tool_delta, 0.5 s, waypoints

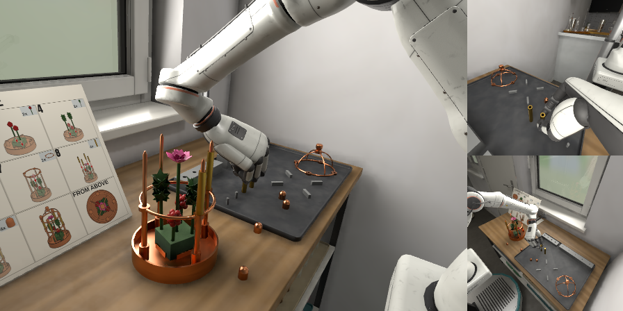R 71 343 781, 13 86 48, 96 1 -28, 0, tips 21 52 176, 23 79 178, 9 61 101, -14 57 90, -30 56 81. Base. Camera 412, 4 36 93, 99 -11 0

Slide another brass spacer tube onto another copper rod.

R517500471499500500500t502517495i503484495m500500492r500501492l500502494 B500500500
